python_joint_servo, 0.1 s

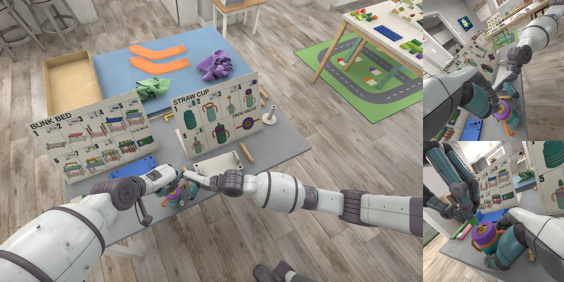R joints 15 21 -35 100 -152 27 -118, 600 71 50, 14 85 -50, 99 -16 0, 52, tips 22 19 153, 30 91 154, 6 93 154. L joints 103 45 -123 105 113 -24 -41, 593 78 169, 1 -6 -100, -18 98 -6, 0, tips 22 -47 153, 30 -67 154, 6 -69 155. Torso joints 555. Camera 312 146 896, 38 -37 -85, -69 -72 1
right.servo_j([0.270, 0.358, -0.606, 1.748, -2.654, 0.464, -2.058])
right.gripper.move(0.052)
right.move_thumb(0.022, 0.019, 0.153)
right.move_index(0.030, 0.091, 0.154)
right.move_middle(0.006, 0.093, 0.154)
left.servo_j([1.805, 0.777, -2.147, 1.836, 1.980, -0.413, -0.720])
left.gripper.move(0.000)
left.move_thumb(0.022, -0.047, 0.153)
left.move_index(0.030, -0.067, 0.154)
left.move_middle(0.006, -0.069, 0.155)
torso.move(0.555)

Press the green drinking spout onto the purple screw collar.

right.gripper.move(0.038)
right.move_thumb(0.022, 0.046, 0.148)
right.move_index(0.030, 0.076, 0.151)
right.move_middle(0.007, 0.083, 0.152)
left.move_thumb(0.021, -0.052, 0.152)
left.move_index(0.030, -0.066, 0.154)
left.move_middle(0.006, -0.063, 0.152)
